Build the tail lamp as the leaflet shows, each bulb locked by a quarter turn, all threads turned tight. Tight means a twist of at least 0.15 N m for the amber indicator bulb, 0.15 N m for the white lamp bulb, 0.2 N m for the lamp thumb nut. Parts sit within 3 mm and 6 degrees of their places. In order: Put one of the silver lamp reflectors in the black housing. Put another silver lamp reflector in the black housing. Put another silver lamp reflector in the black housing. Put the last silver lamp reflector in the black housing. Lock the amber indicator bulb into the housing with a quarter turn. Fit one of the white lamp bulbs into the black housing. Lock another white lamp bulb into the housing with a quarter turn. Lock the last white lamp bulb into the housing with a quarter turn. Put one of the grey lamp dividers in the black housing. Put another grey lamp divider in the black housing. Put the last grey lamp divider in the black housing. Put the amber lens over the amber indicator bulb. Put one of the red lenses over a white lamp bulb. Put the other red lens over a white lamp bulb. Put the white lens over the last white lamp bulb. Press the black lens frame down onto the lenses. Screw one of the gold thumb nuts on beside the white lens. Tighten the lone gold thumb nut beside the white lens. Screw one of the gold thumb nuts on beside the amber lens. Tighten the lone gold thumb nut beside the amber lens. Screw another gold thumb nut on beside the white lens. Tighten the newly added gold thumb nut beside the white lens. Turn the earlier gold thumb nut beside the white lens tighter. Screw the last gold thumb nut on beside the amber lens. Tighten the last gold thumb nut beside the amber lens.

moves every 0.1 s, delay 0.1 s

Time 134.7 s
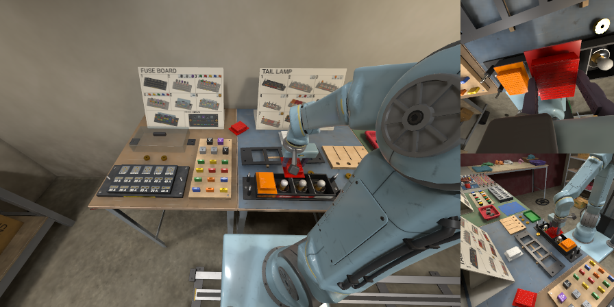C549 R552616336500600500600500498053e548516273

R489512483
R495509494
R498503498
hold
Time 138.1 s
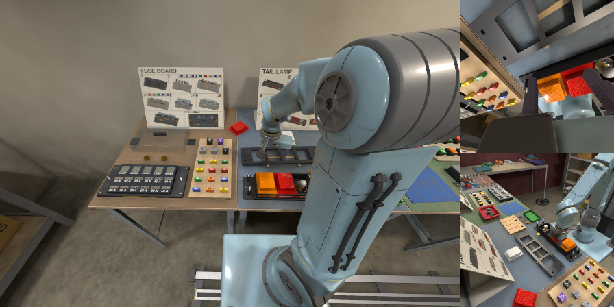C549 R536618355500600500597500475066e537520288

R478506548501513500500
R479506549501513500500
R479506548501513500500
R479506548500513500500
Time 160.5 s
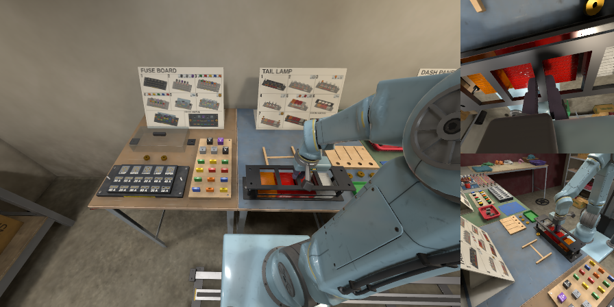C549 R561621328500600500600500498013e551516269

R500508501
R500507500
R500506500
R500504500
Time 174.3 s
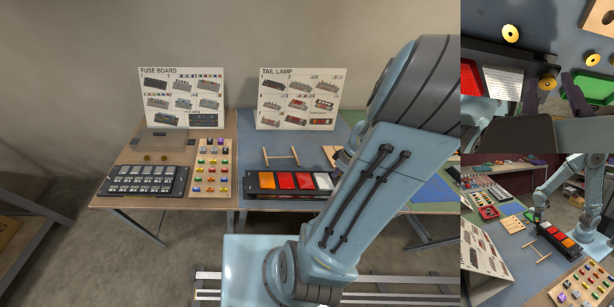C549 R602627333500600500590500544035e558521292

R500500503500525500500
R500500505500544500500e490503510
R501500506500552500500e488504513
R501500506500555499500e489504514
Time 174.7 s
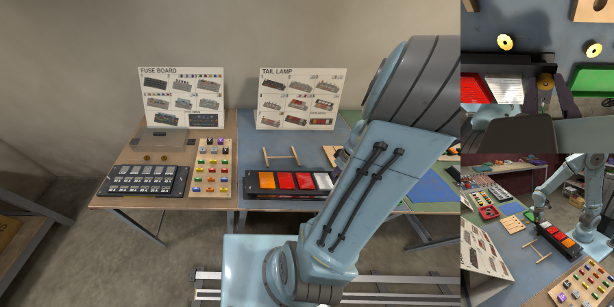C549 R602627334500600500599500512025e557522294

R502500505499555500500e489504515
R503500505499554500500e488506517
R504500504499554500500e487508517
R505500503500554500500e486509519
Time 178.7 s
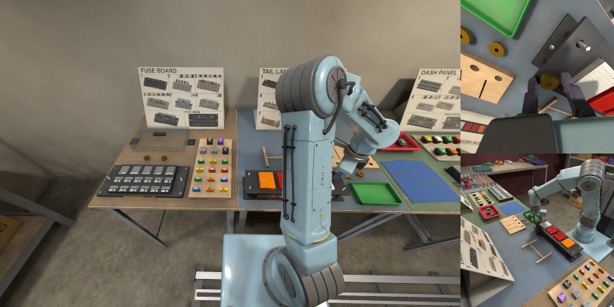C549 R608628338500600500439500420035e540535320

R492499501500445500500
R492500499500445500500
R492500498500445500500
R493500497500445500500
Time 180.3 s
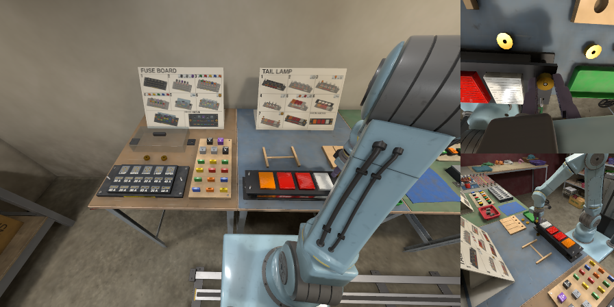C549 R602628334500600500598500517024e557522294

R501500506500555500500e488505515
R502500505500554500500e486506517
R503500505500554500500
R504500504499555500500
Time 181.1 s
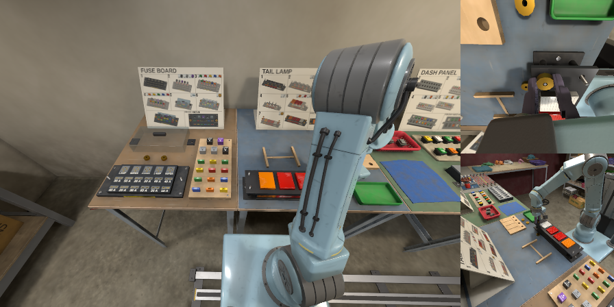C549 R605628337500600500511500401023e547527308

R505500499499554500500
R505500498500555500500
R504500497500554500500
R504501497500554500500e483527530
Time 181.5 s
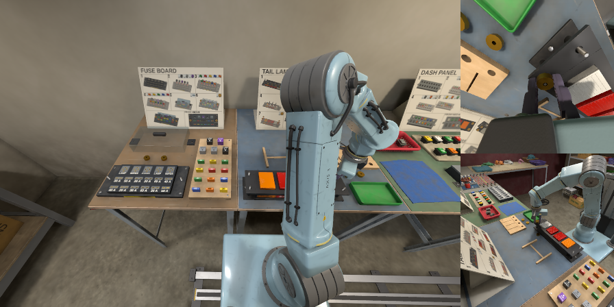C549 R607628337500600500435500424023e539535319

R503500496500554500500e484530531
R502500496500554500500
R501501496500554500500
R500501496500555501500
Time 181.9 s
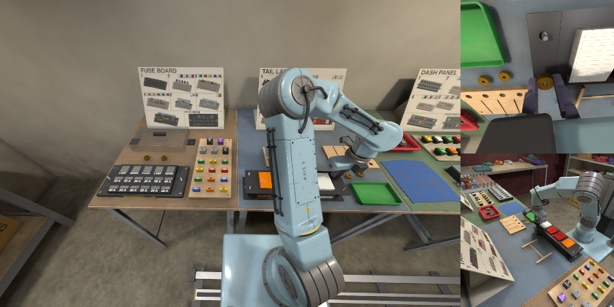C549 R608628335500600500400500496023e532546331

R499501496500554501500
R498500497500554500500
R497500497500554500500
R497500498500555500500
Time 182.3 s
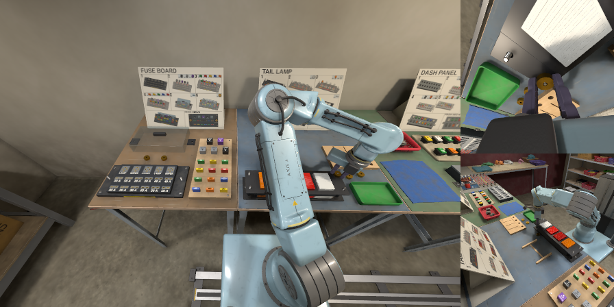C549 R607628332500600500429500570023e527561342

R496500499500553500500
R498500500500536500500
R500500501500515500500
hold
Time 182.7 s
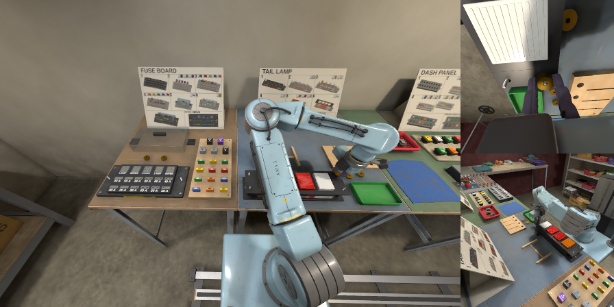C549 R605628332500600500492500600023e525574350

hold
R502500500500495500512
R503500499500487500500
R505501499500469500500
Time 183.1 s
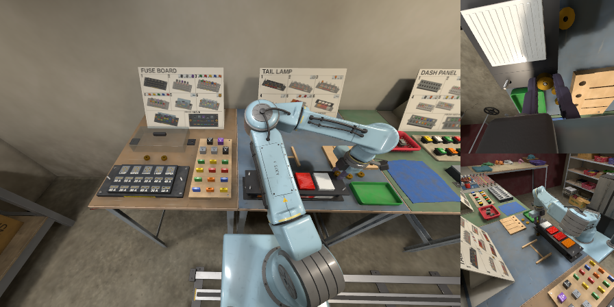C549 R605628331500600500492500600027e526574350

R507501500500451500500
R507500502500444500500
R506499504500443500500
R504499506500443500500
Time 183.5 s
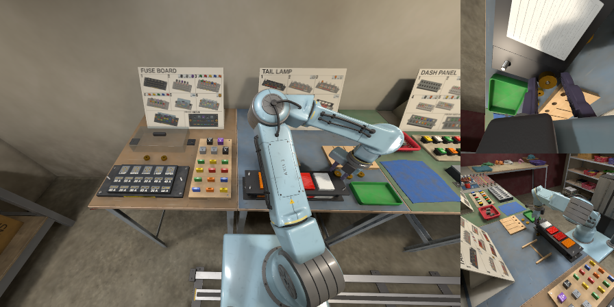C549 R608628332500600500435500576035e528562343

R503500507501443500500e510468476
R501500508501443500500
R500500508500443500500
R498499507500444499500
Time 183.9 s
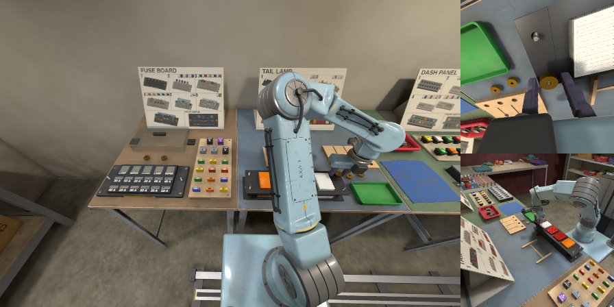C549 R609628335500600500400500498035e533547332

R496499507500444500500
R494499506500444500500
R493500505501443500500
R492500503500444500500
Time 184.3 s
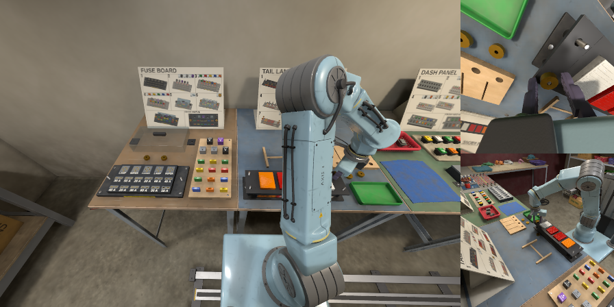C549 R608628338500600500436500423035e540535320

R492500502500443500500
R492500500500443500500e514486477
R492499498500443500500e513488478
R493500497500443500500e513489478
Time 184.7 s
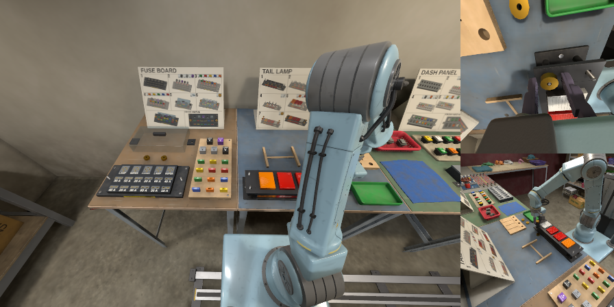C549 R604628339500600500517500402035e547527308

R494500495501443500500e513490479
R495500493501444500500
R496500492500444500500
R498500492500444500500
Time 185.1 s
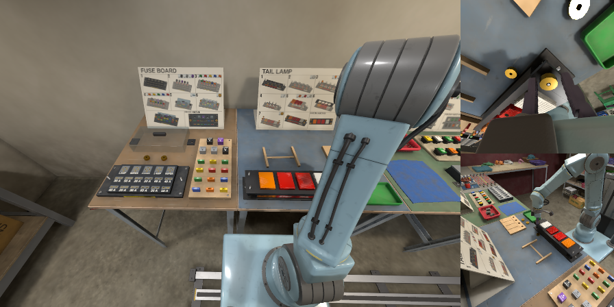C549 R602628337500600500586500449035e553523299

R499499493500448500500
R501499495500460500500
R503500497500475500479
R503501499500492500500
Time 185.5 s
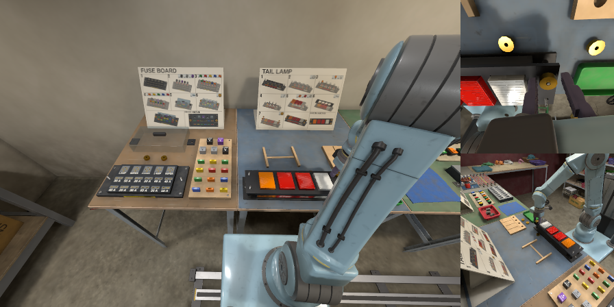C549 R601628334500600500597500522035e557521293

R502500501500507500500
R501500504500527500500
R500500506500545500500
R501500506500553500500e488504514
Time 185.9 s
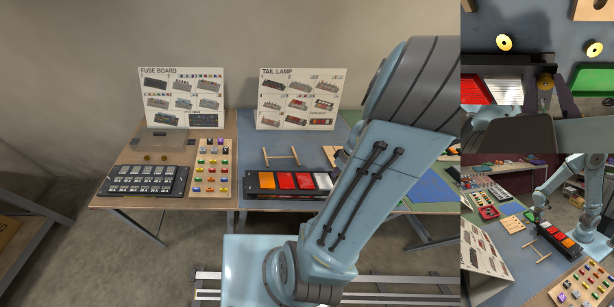C549 R602628334500600500599500513024e557522294

R502500506500555500500
R503500506500556500500
R504500505500555500500
R505500504499555500500
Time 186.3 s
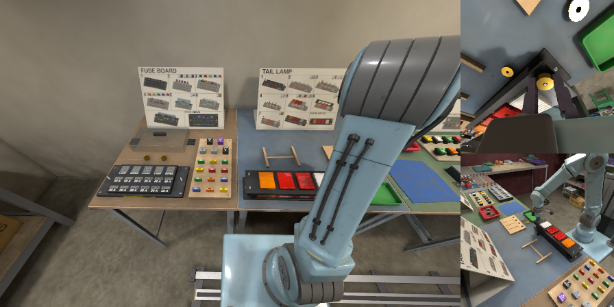C549 R603628336500600500578500437023e552524300

R505500503499555500500e484511522
R506500502500554500500e482513524
R506500501500554500500
R506500500499555500500
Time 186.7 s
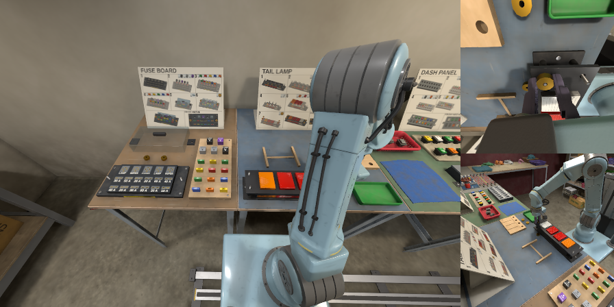C549 R605628338500600500507500400023e546528309

R506500499499555500500
R505500498500556500500
R505500497500555500500
R504500496499554500500e483527530
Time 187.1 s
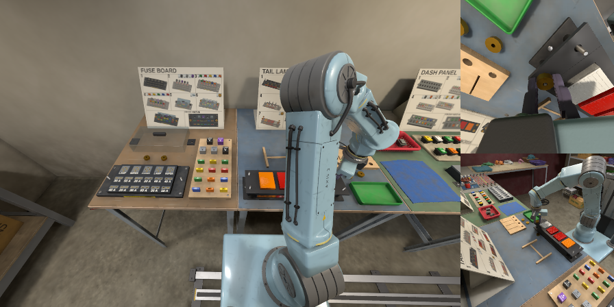C549 R607628337500600500431500428023e539535319

R503500496499554500500e483530531
R502500496500555500500e485531530
R501500496500555500500
R500500496500556500500
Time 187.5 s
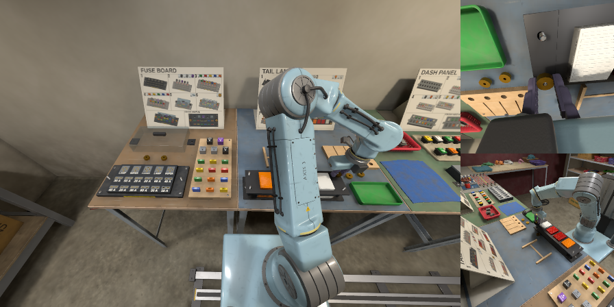C549 R608628335500600500400500500023e532547332

R499500496500555500500
R498500497500555500500
R497500497500555500500
R496500498500555500500
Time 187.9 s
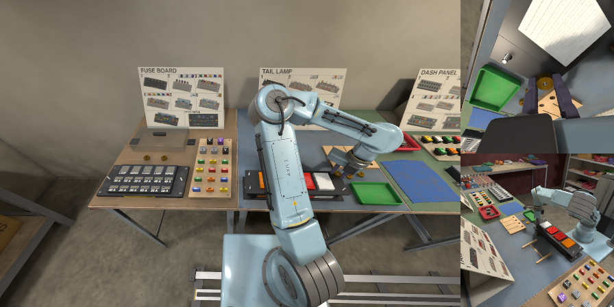C549 R607628332499600500432499573023e528561343

R496500499499553500500
R498500500499535499500
R500500501500513499500
hold
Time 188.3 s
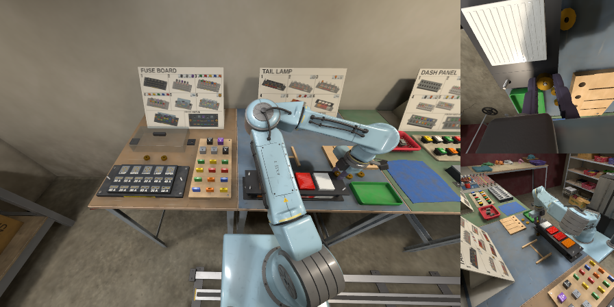C549 R605628331500600500495500600023e526575350

hold
R502500500500495500512
R503500499500487500500
R505500499500469499500
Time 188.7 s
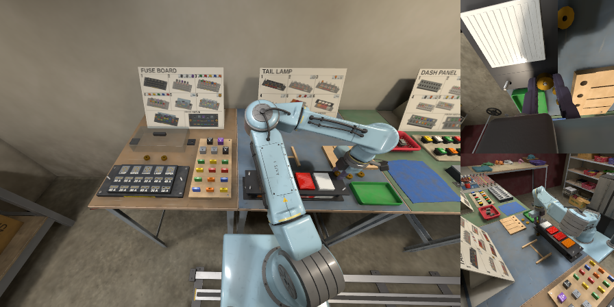C549 R605628331500600500494500600027e526574350

R506500500500452499500
R507500502501444500500
R506500505501443500500
R504499506500443500500
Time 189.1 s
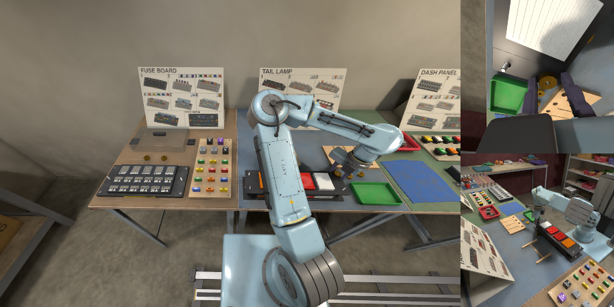C549 R608628332500600500436500577035e528562343

R503499508500442500500
R502499508500443500500
R500500508500443500500
R497500507501443500500e513473474
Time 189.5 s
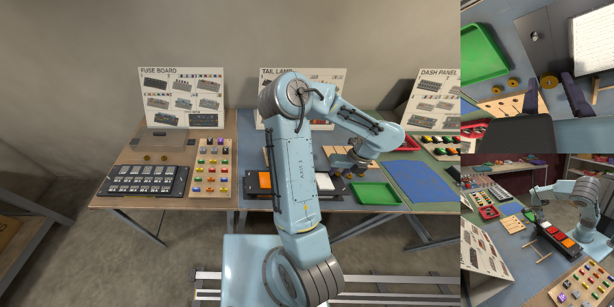C549 R609628335500600500400500501035e533546332

R496499507501443500500e514475473
R494499506500444500500
R494500505500443500500
R493500503500443500500
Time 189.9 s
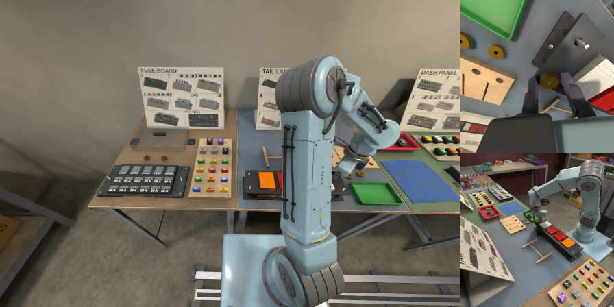C549 R608628338500600500435500424035e540535320

R492500502500443500500
R491499500501444500500
R492500498501444500500
R493500496500443500500e512490480
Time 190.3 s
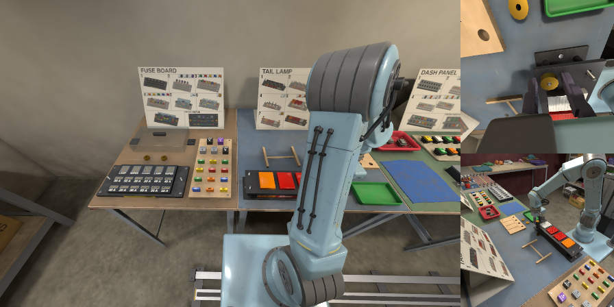C549 R604628339500600500516500401035e548527308

R493500495500442500500e511492482
R494500494500443500500
R497499493501444500500
R498500492501444500500
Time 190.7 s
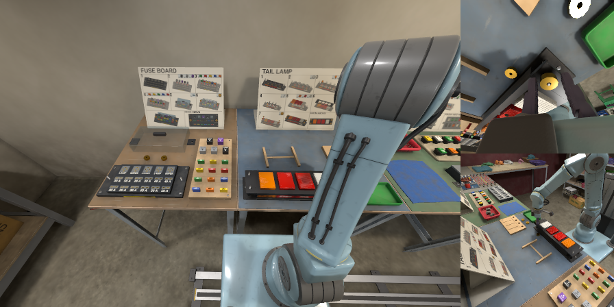C549 R602628337500600500586500449035e553523299

R499500492500446500500
R501500495500459500500
R503500497500475500479
R503500499500492500500
